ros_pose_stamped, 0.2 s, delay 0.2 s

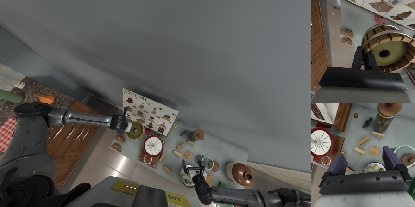R 146 -246 239, 62 15 -77, 23 -97 0, 94. L 276 222 317, 0 1 -100, -8 -100 -1, 11. Base. Head 11 69. Camera 215 11 1022, 36 7 -93, 19 -98 0
right_pose: {position: {x: 0.1458, y: -0.2460, z: 0.2391}, orientation: {x: -0.934, y: -0.107, z: -0.339, w: 0.039}}
right_gripper: {position: 0.0940}
left_pose: {position: {x: 0.2762, y: 0.2220, z: 0.3172}, orientation: {x: -0.999, y: 0.042, z: 0.000, w: 0.007}}
left_gripper: {position: 0.0110}
base: {forward: 0.0000, left: 0.0000, turn_left: 0.000}
head: {pan: 0.195, tilt: 1.199}

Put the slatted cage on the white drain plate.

right_pose: {position: {x: 0.1459, y: -0.2463, z: 0.2392}, orientation: {x: -0.934, y: -0.107, z: -0.339, w: 0.039}}
left_pose: {position: {x: 0.2648, y: 0.1382, z: 0.3502}, orientation: {x: -0.981, y: 0.193, z: 0.002, w: -0.005}}
left_gripper: {position: 0.0002}
base: {forward: 0.0000, left: -0.0002, turn_left: 0.000}
